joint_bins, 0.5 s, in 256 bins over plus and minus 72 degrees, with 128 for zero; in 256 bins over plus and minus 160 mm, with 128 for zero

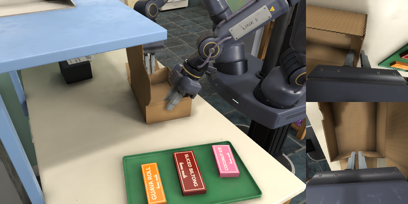R joints -12 32 3 90 -11 59 117, 496 -93 71, 3 21 -98, 99 -12 1, 8. L joints -22 24 -12 109 -26 23 24, 524 127 64, 48 -15 -86, 12 99 -11, 19. Torso joints 368. Base. Camera 830 719 542, -32 -75 -58, -92 40 -1

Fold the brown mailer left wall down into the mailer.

128 128 128 128 128 128 128 23 103 138 98 137 107 107 152 31 128 128 128 128
